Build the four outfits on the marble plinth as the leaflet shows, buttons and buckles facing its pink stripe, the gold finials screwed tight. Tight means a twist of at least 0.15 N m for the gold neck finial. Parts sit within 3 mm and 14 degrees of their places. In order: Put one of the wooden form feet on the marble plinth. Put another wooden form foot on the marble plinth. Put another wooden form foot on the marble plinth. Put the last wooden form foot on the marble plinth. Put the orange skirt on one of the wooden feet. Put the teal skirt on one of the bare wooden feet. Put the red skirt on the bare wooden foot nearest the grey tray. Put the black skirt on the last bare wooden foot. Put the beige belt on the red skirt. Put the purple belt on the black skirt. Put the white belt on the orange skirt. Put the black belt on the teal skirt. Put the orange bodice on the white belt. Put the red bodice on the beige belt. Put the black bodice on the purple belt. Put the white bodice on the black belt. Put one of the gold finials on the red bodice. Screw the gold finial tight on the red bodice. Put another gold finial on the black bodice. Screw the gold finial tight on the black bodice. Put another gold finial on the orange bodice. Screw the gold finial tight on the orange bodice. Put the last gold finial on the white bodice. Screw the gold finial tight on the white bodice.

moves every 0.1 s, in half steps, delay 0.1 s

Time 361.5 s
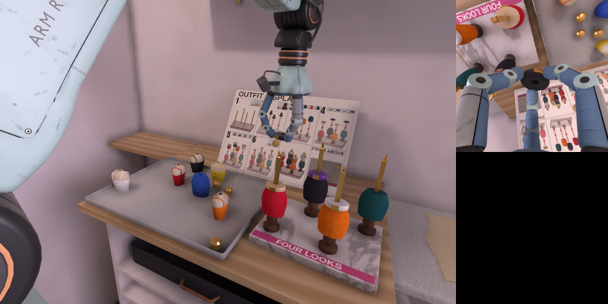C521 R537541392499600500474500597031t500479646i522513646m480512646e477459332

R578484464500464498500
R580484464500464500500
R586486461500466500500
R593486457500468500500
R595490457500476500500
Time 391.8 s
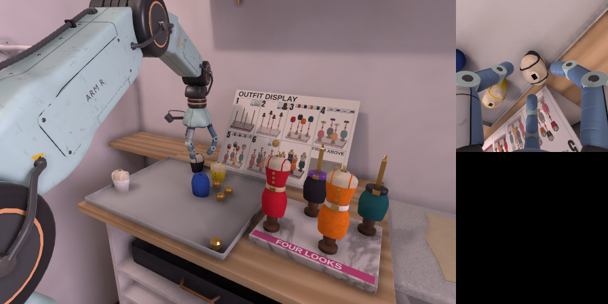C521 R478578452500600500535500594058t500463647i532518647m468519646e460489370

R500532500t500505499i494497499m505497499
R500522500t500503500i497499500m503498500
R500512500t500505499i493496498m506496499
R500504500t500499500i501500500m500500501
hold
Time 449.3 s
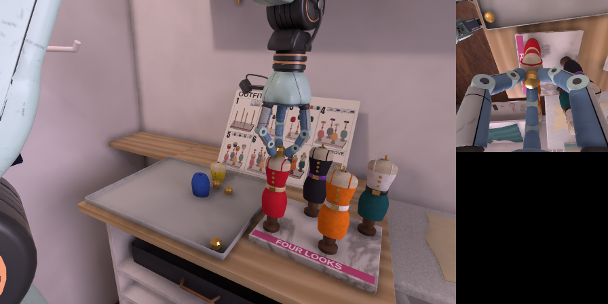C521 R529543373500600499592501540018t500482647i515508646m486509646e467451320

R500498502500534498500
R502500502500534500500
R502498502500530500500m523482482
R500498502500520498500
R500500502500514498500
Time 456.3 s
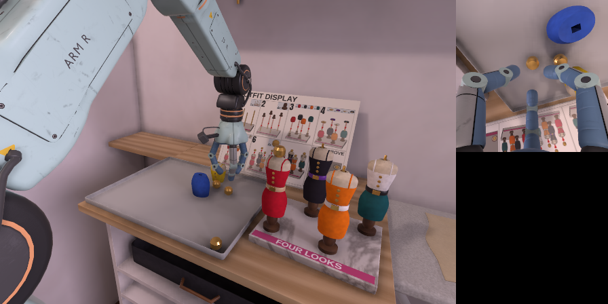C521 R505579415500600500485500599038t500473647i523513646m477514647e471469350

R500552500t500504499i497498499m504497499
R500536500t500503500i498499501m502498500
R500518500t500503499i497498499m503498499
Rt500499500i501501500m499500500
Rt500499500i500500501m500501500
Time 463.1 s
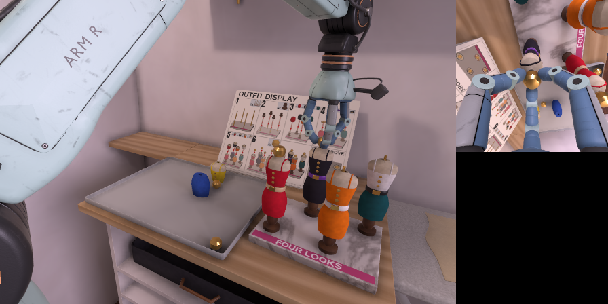C521 R557543388500600500405500468020t500482646i516509647m485508646e489467334

R500502502498608500500t500511495i487492493m510493494
R500502502500608498500t500512495i485491492m512492493
R500500502500608498500t500513494i483491491m513491493
R500500502500610500500t500514493i483490490m514491492
R500500502500610500500
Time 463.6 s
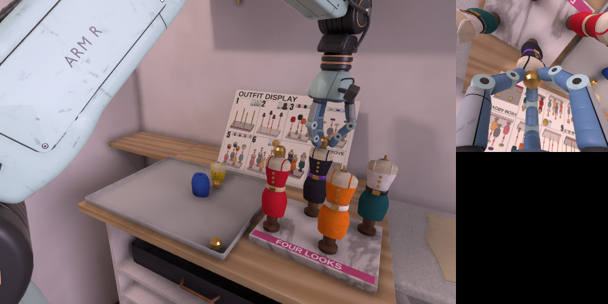C521 R557543388500600500418501558019t500482647i516508647m486508646e489467334

R500500502500608500500
R500500502500606500500
R502500502500610498500
R502500502500608498500
R500500502500608500500
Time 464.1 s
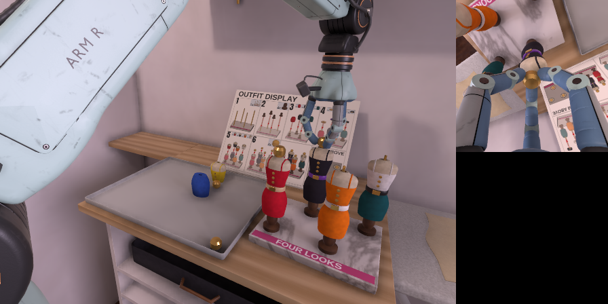C521 R557543388500600500508500600019t500481646i516508646m486508646e489467334

R502500502500608500500
R502500502500606498500
R502500502500608498500i484492491m513491492
R502500502500608498500
R502500502500608498500
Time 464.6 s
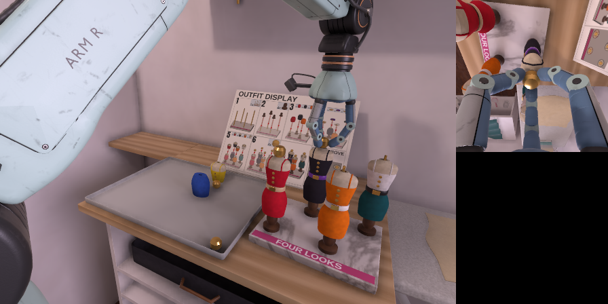C521 R557543388500600499589500546019t500481646i515508646m485507646e490468334

R502500502500608498500
R502500502500608498500i486490492m515492492
R502500500500608498500
R502500500500610498500
R502500500500610498500
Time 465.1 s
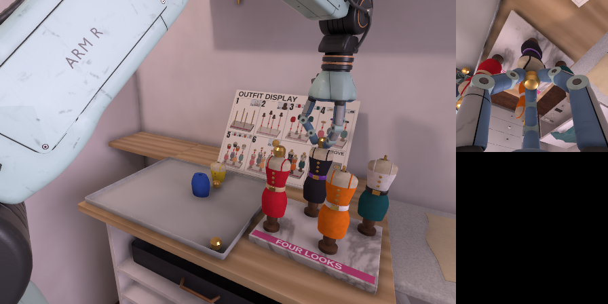C521 R557544387500600499586500448019t500482646i515509646m484507646e490467334

R502500500500608498500
R502500500500608498500
R500500500500608498500
R500500500500608498500
R500500502500608500500
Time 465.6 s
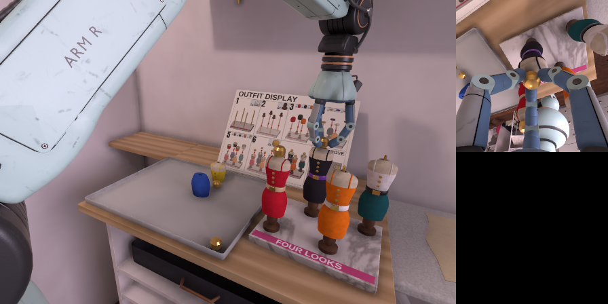C521 R557544387500600500500500400019t500482646i515509646m485508646e489467334

R500500502500600500500
R502500500498564500500
hold
R500500500500504500500t500512495i488490493m513493493
Rt500513494i486489492m514492492
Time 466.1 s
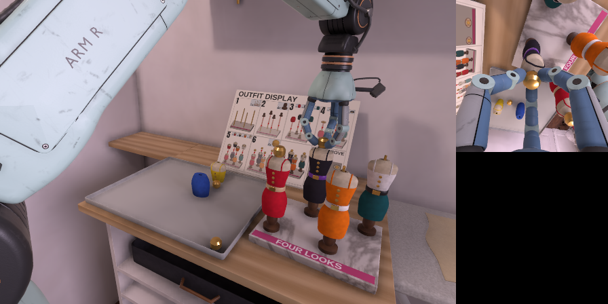C521 R557544388500600499436499423019t500482646i515509646m485508646e489467334

Rt500510496i490492495m510494495
Rt500508497i492494496m508495496
Rt500503499i497498499m503498499
Rt500499500i501500500m499501500
Rt500497500i502501500m497502500
Rt500496500i504502500m496502500
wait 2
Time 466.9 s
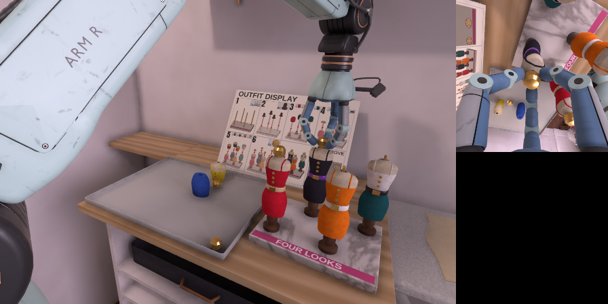C521 R557543388500600500436500423026t500479647i518510647m482510646e489467334

Rt500499500m499501500
R500500500500492500500t500497500i502502500m497502500
R500500500500454500500
R502500500500412500500
R502500500500394500500
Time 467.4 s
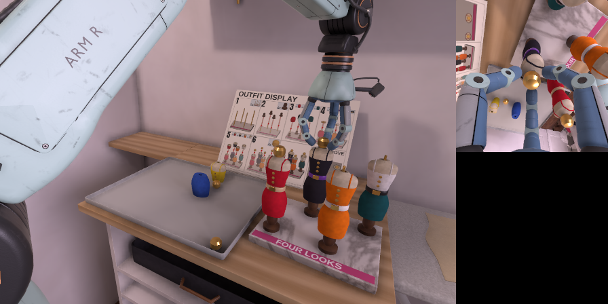C521 R557544388500600500448500415034t500475647i521513647m478512647e489467334

R500500500500392500500
R500500500502390502500
R502500500502390502500
R502500500500392500500
R500500500500390500500
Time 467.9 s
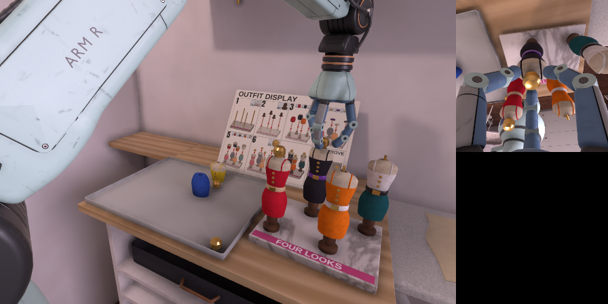C521 R557544388500600500546500411036t500474647i522513647m478513647e489467334

R500500502500390502500
R502500502500390502500
R502500500500390502500
R500500500500390502500
R498500502502390500500
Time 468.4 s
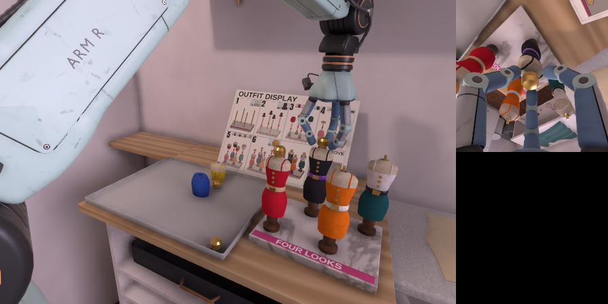C521 R557544388500600500600500494036t500474647i522513647m478513647e490468334

R498500502502390500500
R500500500500388502500
R500500500500392502500
R500500500500392500500
R498500500500390500500
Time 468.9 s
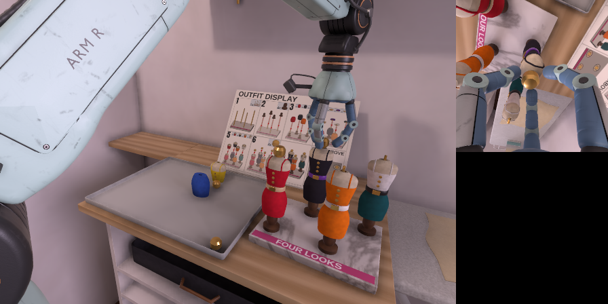C521 R557544388500600500555500584036t500474647i522513647m478513647e490468334

R498500500500390502500
R498500500500390502500
R500500500500390500500
R500500500500390500500
R498500500500390502500
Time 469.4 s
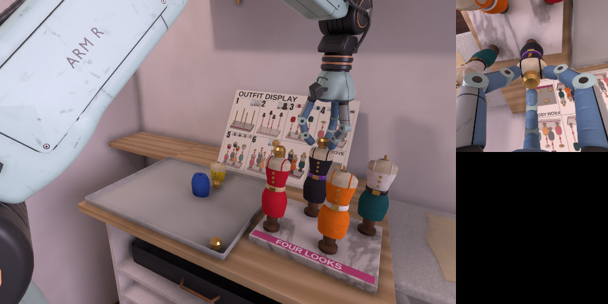C521 R557544388500600500456500590036t500474647i522513647m478513647e489467334

R498500500500390502500t500501500i498499499m501500500
R500500500502390500500t500504499i494496498m505497498
R500500498502392500500t500501500i499499500m501500500
R500500498500390500500t500504499i496497499m505498499
R500500498500396500500t500499501i502501501m499501501
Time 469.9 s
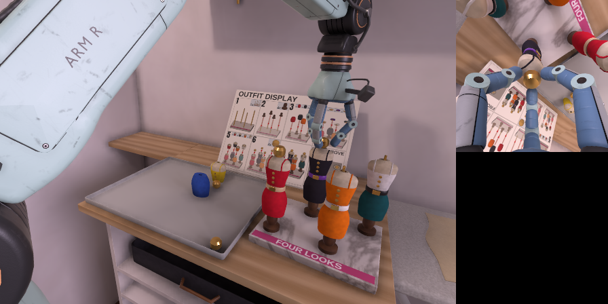C521 R557544388500600500400500508029t500477646i519511646m480511646e489467334

R500500500500438502500t500499500
R500500500500478500500
hold
R500500500500500500500t500504500i495497500m504497500
Ri495497500
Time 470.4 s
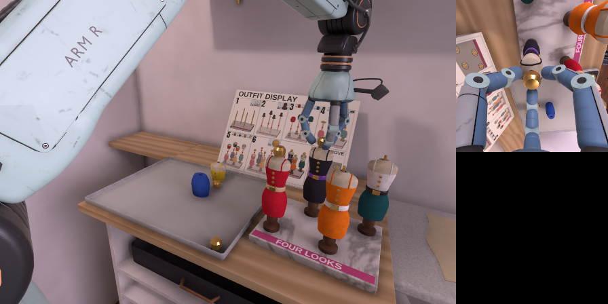C521 R557544388500600500409500459032t500476646i520512647m480512647e489467334

Rt500504500i495497500m504497500
Rt500504500i499499500m505497500
Rt500504500
Rt500502499i495497498m503498498
R500500500t500506497i488493494m509495495
Rt500508495i485492492m512493493
Rt500508496i487492493m511494494
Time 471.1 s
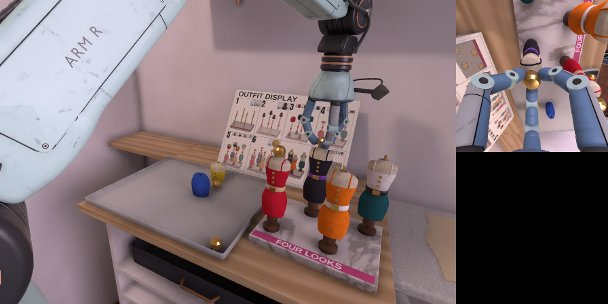C521 R557544388500600500409500459020t500481646i515509647m485509646e489467334

hold
Ri488493494
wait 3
R500498502500546500500
R500498502500592500500
R500498502500608498500t500508497i486493493m511493494
R500498502500612498500t500510496i484493492m512492493
R500498502500610500500t500511495i483492491m514491492
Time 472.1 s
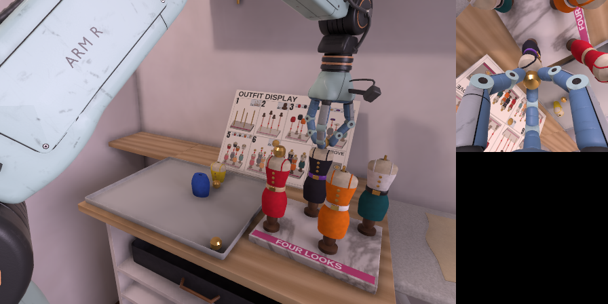C521 R557544388500600500401500513020t500481646i516508647m485509646e489467334

R502498502500608500500t500512494i482492490
R502498502498610500500
R500498502498610498500m514491492
R500498502500608498500
R502498502500610498500
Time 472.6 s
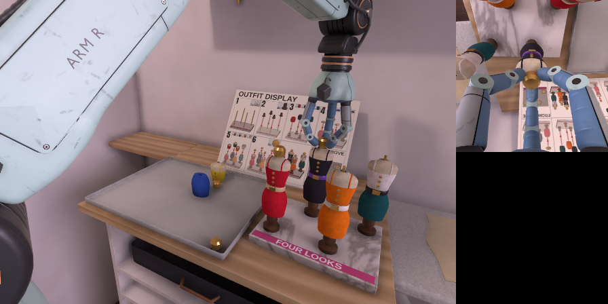C521 R557544388500600499461501592019t500481646i516508646m486508646e489467335

R502498502500612500500
R502498502500610500500
R502498500500610498500
R502498500500610498500t500513494i484493492
R500498500500610498500
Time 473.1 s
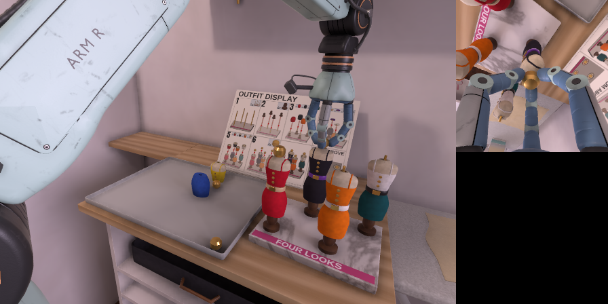C521 R557544388500600500559500580019t500481646i515508646m485508646e490468335

R500498500500610500500
R500498500500610500500
R500498500500608498500
R500498500500610498500
R500498500500610500500
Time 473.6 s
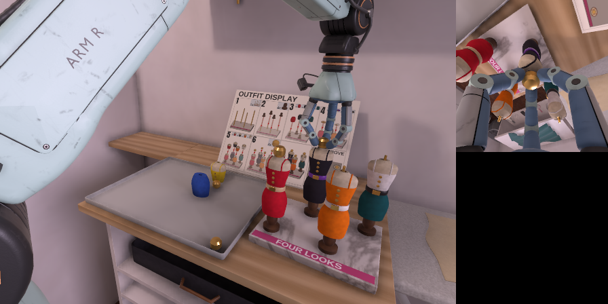C521 R557544388500600500599500490019t500481646i515508646m485508646e489467334

R500498500500608500500
R500498500498610498500
R500498500498610498500
R500498502500612500500
R500498500500612500500
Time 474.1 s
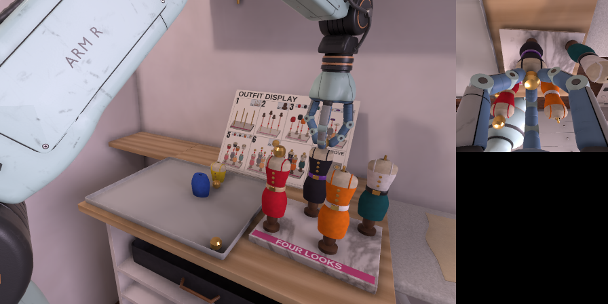C521 R557544387500600499542499409019t500481646i514509646m485508646e489467334

R500498500500608498500i485490492m516490491
R498498502500610498500
R498498502500602498500
R500498500500564500500
R500498500500524500500
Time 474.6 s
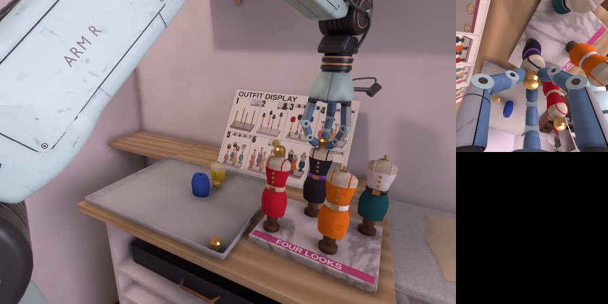C521 R557544387500600500444500417019t500482646i515508647m485509646e489467334

Rt500510496i486493493m513491493
Rt500508497i488494494m510493494
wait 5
Rt500504498i494497497m505496497
Rt500501500i499500500m501500500
Rt500498500i502501500m498501500
Rt500496500i503502500m497502500
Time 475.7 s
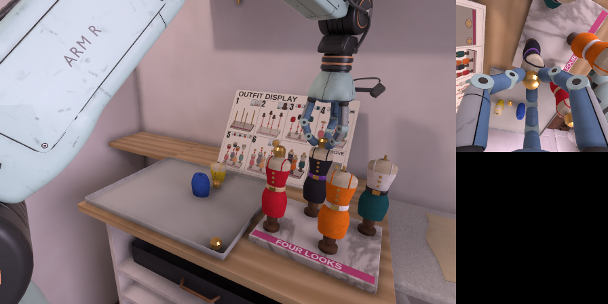C521 R557544387500600500436500423022t500480647i516509647m484509647e489467334

Rt500496500i503502500m497502500
Rt500498500
Ri503502500m498501500
Ri502501499
R502500500500474500500t500497500i503502499m497502500
R502500500500430500500
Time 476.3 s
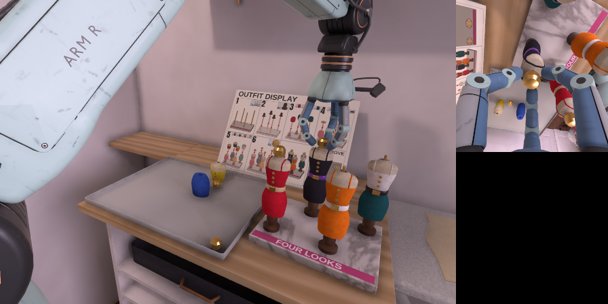C521 R557544387500600500436500423030t500477646i520512647m480511647e489467334

R502500500500402502500
R500498500500392502500i501500500
R500500500500392500500
R500500502500390500500
R502500502500390502500
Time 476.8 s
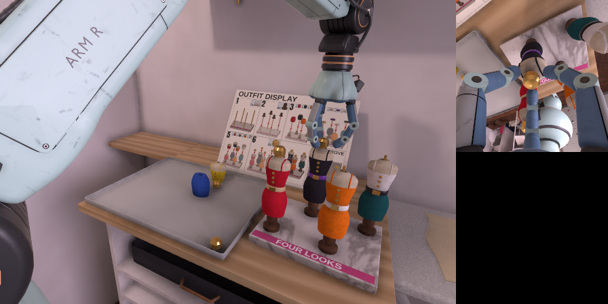C521 R557543387500600500517500401036t500474646i523513646m478513647e489467334

R502500500500390502500
R500500500502390502500
R500498502502390502500
R500500502500392500500
R500500502500390500500
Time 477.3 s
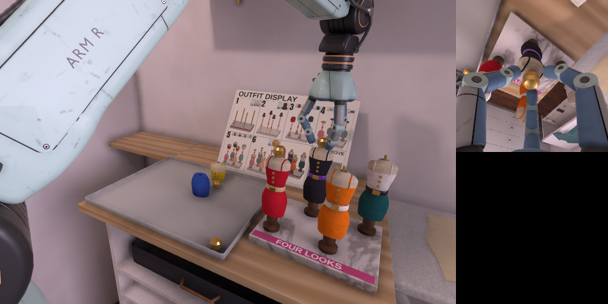C521 R557543388500600500593500465036t500474646i523513646m478513647e490468334

R500500500500390502500
R500500500500390502500
R500500500502390502500
R500500502502390500500
R500500502500390500500
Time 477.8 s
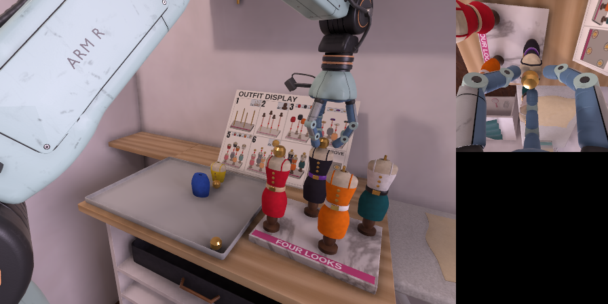C521 R557543388500600500578500563036t500474646i523513646m478513647e490468334

R498500500500392500500
R498500500500390502500
R498500500500390502500
R500500500500390500500
R500500500500390500500
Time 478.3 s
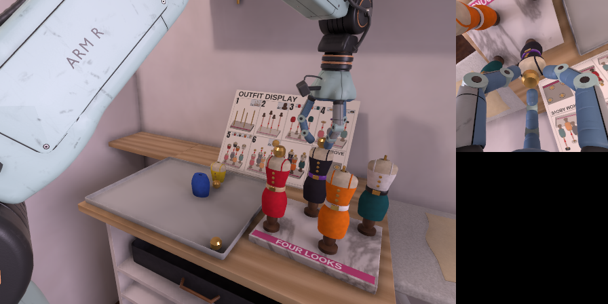C521 R557543388500600500486500599036t500474646i523513646m478513647e490467335

R498500500500390500500
R498500500500392502500
R500500498500390502500t500502499i497499499m503498498
R500500498500390500500t500506498i492496497m509495496
R500500498502390500500t500502499i497498499m504498499
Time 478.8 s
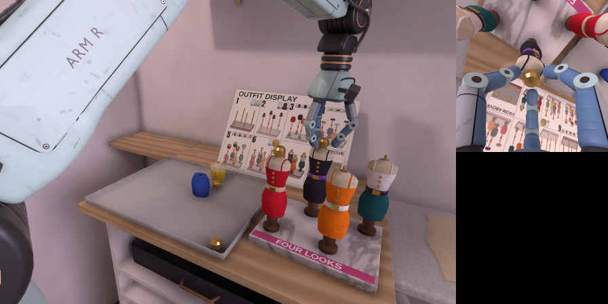C521 R557543388500600500407500538035t500474646i522513646m478513646e489467335

R500500500502390502500t500506498i493496497m507496497
R500500500500416500500t500509497i489493495m511494495
R500500500500460500500m510494495
R500500500500490500500t500495503i505501503m493504504
Rt500493503i506502503m492505504
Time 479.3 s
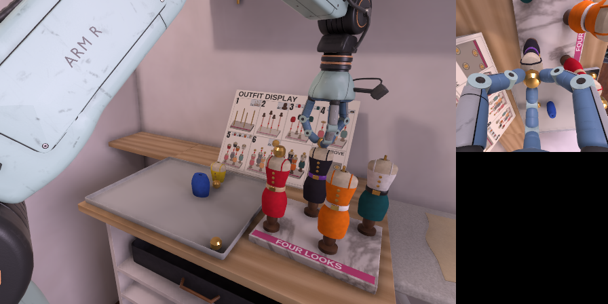C521 R557543388500600500409500460020t500481644i516510644m486508643e489467334

Rt500499501i500499500m499501501
Rt500506498i492495497m508495497
Rt500510496i488493494m513493494
Rt500503501i502501501m502499501
Rt500500501i498499499m500500501
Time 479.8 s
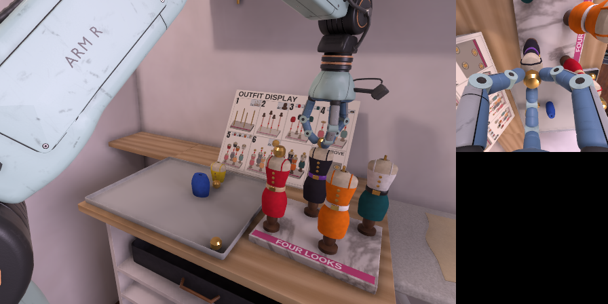C521 R557544388500600500409500459021t500481645i517510645m485508645e489467334

Rt500505498i492495497m506497497
R500500500t500510494i485491492m513493492
Rt500510495i485491492m514492492
Rm513493493
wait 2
R500498500500546500500
R500498500500592498500
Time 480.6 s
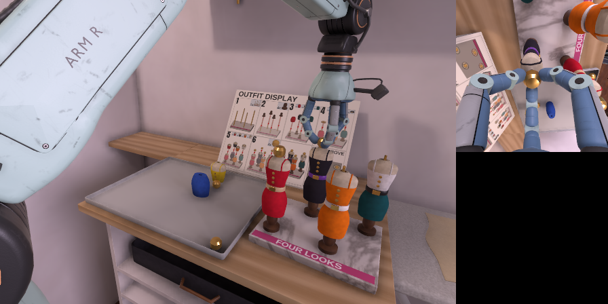C521 R557544388500600500407500464020t500482645i517509645m486508645e489467334

R500498502500608498500
R500498502500608500500
R500498502500608500500
R500498500498610500500i485494493m511493494
R500498500500610500500
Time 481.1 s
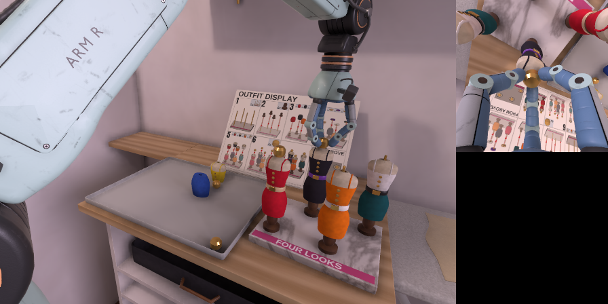C521 R557543388500600500420500560019t500481645i517508645m487508645e489467334

R500500502500612498500
R500498502500610498500
R500498502500608500500
R500500502500610500500
R500500502500610500500
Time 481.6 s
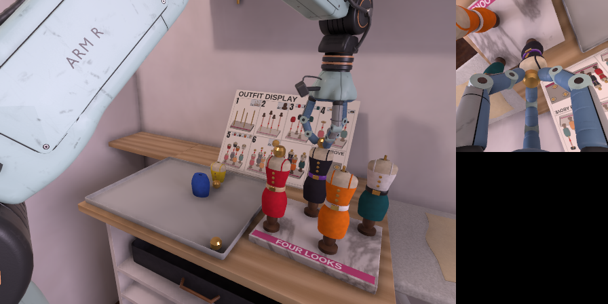C521 R557544388500600500511500599019t500481646i516508645m486507645e489467334

R500498502500610500500
R500498502500608500500
R500500504500610498500
R500500504500612498500
R500498502500610498500
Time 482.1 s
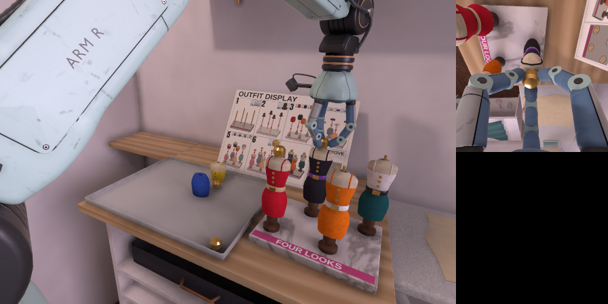C521 R557544388500600500592500540020t500481646i515508645m485507645e490468334

R500500502500610500500
R500500504500610500500t500511495i488494494m514495493
R500498504500608498500
R500500502500610498500
R500500502500610498500
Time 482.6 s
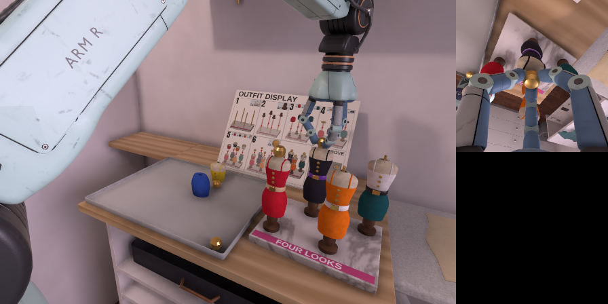C521 R557544387500600500581500441020t500481645i515509645m485508645e490467334

R502500502500608498500
R502500502500608498500
R502500502500610500500i488492493m514494492
R502500502500610500500
R502500502498612498500
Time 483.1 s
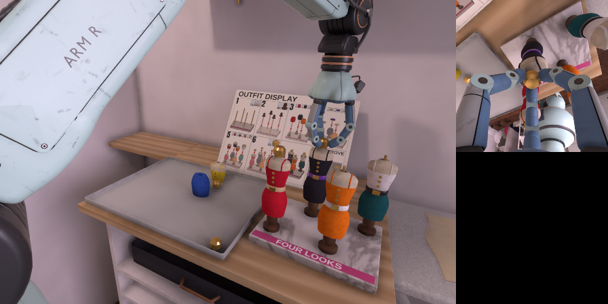C521 R557544388500600500491500400019t500482645i516510645m485508645e489467334

R500498502498602498500
R502498502500564500500
R502500500
hold
hold
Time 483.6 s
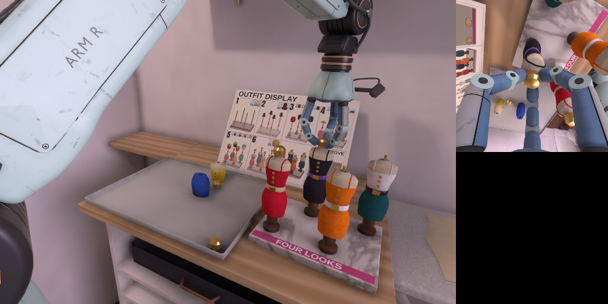C521 R557544388500600500436500423019t500482645i516509646m486509645e489467334

Rt500505498i493496497m506496497
Rt500499500i499500500m501500500
Rt500498500i502501500m498501500
Rt500498500i502501500m498501500
R500500500
Rt500499500
R500500500500476500500t500498500i502501500m498501500
R500500498500434500500t500498500
R500500498500404500500t500498500
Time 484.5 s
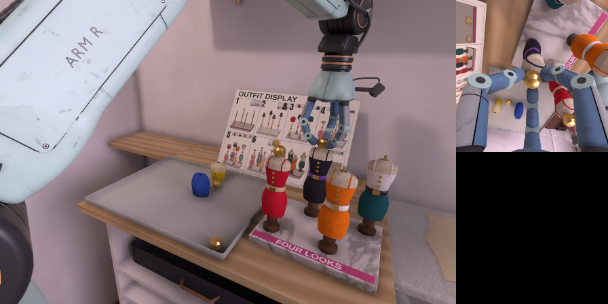C521 R557544388500600500442500418026t500479645i519511646m483511645e489467334

R502500500500396500500t500497500i502501500m497501500
R502500500500394502500t500497501m497501501
R502500500502394502500i502501501m497501501
R502500500502394502500
R502500500500394500500t500499500m498501500
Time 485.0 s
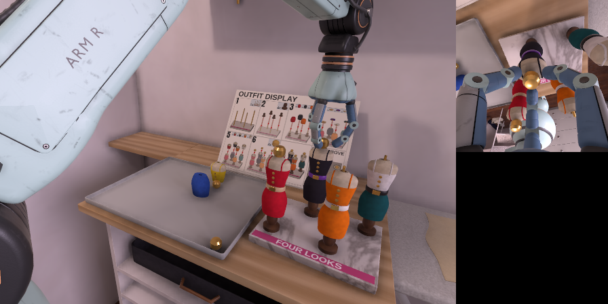C521 R557544388500600500534500406033t500475646i522512646m479512646e489467334

R500500500500394500500t500499500
R500500502500394502500
R500500502500394502500
R500500500502392502500
R500498500502392500500
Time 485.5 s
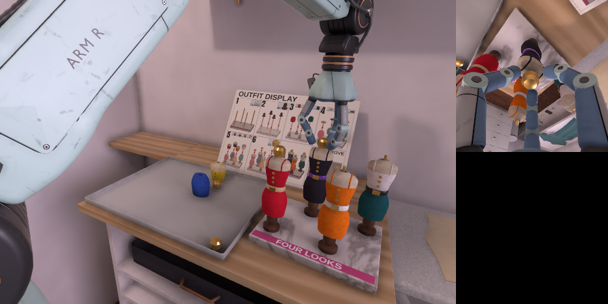C521 R557544388500600499598500478036t500474646i523513647m478513646e490468335

R500500500500394500500
R500500502500394500500
R500500502500394502500
R500500500500392502500
R500502500500392500500
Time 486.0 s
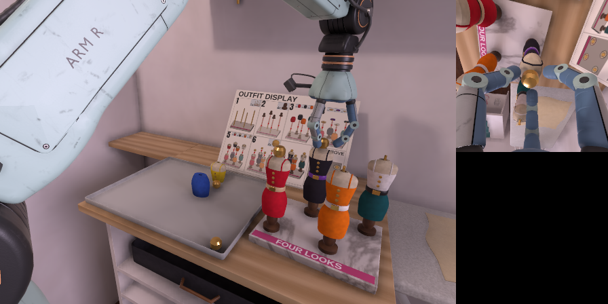C521 R557543388500600500570500571036t500474646i523513647m477513646e490467334

R498500500500392500500
R498500502500394502500
R498500502500394502500
R500500500500392500500
R500498498500394500500
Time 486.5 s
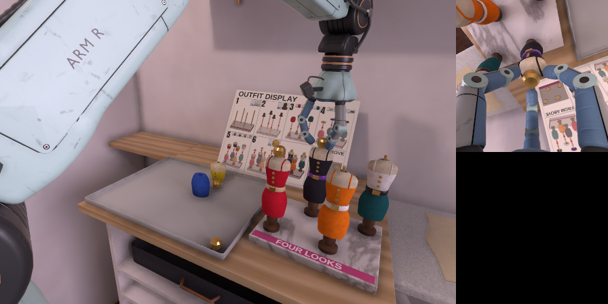C521 R557544388500600500476500597036t500474646i523513647m477513646e490468335

R498500498500396502500
R498500500500394502500t500502500i497498499m502499500
R500500500502394500500t500508498i489494496m509495497
R500500498502392500500t500503499i495497498m503498499
R500500498500392500500t500508497i489494496m510494496
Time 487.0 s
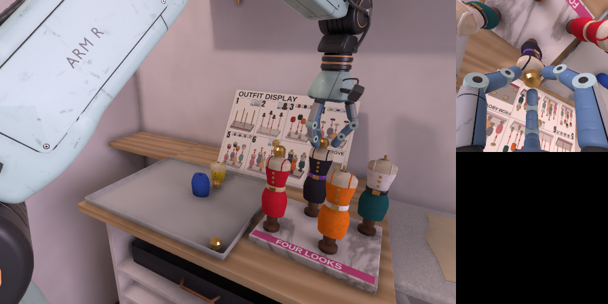C521 R557543388500600500405500532030t500477646i519511646m480512646e489467334

R500500500500416500500t500497502i505502502m497502502
R500500500500462500500
Rt500495502i508503503m494504503
Rt500498500i503501501m497502501
R500500500500500500500t500506500i495497500m504498500
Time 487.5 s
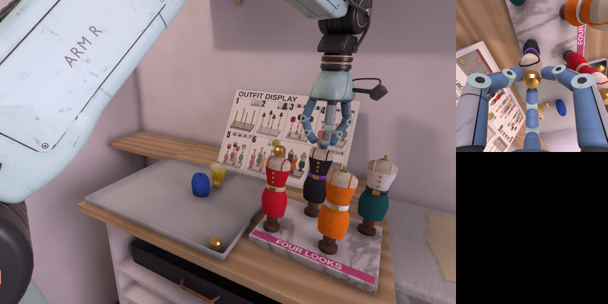C521 R557543388500600500403500475031t500476647i521512647m480512646e489467334

Rt500506500
Rt500505500i494497499m505497500
Rt500501500i494497500m504497500
Ri499499500m504497500
Rt500506498i493496497m506496497
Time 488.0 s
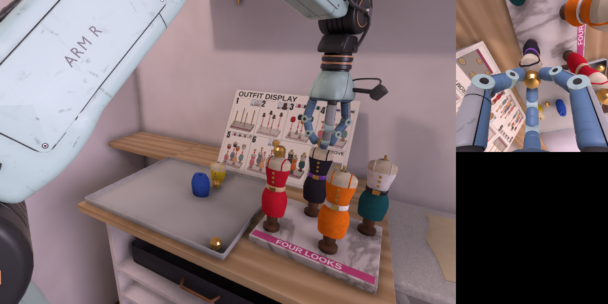C521 R557543388500600500403500474022t500480647i517509648m484509647e489467334

Rt500514493i484491490m516491490
Rt500517492i480489488m519490488
hold
hold
R500500500500540500500
R500500502500582500500
